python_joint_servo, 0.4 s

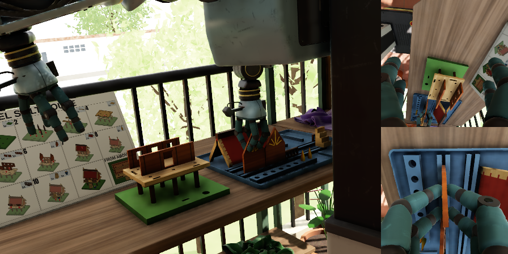R joints 58 66 -94 121 60 -68 72, 345 -244 89, 1 0 -100, 98 -19 1, 1, tips 18 -9 130, 19 9 130, -19 9 131, -19 -8 131. L joints 47 71 -47 115 88 -88 -137, 423 277 258, 2 -21 -98, 100 7 0, 112, tips 19 66 131, 19 -66 131, -19 -66 131, -19 66 131. Torso joints 799. Base. Camera -298 556 398, 73 -65 -23, -68 -73 -11
right.servo_j([1.007, 1.159, -1.642, 2.113, 1.040, -1.194, 1.253])
right.gripper.move(0.001)
right.move_thumb(0.018, -0.009, 0.130)
right.move_index(0.019, 0.009, 0.130)
right.move_middle(-0.019, 0.009, 0.131)
right.move_ring(-0.019, -0.008, 0.131)
left.servo_j([0.814, 1.242, -0.825, 2.007, 1.530, -1.531, -2.396])
left.gripper.move(0.112)
left.move_thumb(0.019, 0.066, 0.131)
left.move_index(0.019, -0.066, 0.131)
left.move_middle(-0.019, -0.066, 0.131)
left.move_ring(-0.019, 0.066, 0.131)
torso.move(0.799)
base.move(0.000, 0.000, 0.000)

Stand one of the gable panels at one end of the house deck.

right.servo_j([1.023, 1.173, -1.629, 2.139, 1.059, -1.218, 1.249])
right.gripper.move(0.000)
right.move_thumb(0.018, 0.004, 0.123)
right.move_index(0.019, -0.013, 0.118)
right.move_middle(-0.019, -0.014, 0.118)
right.move_ring(-0.019, 0.016, 0.117)
left.servo_j([0.814, 1.243, -0.825, 2.007, 1.530, -1.530, -2.396])
left.gripper.move(0.111)
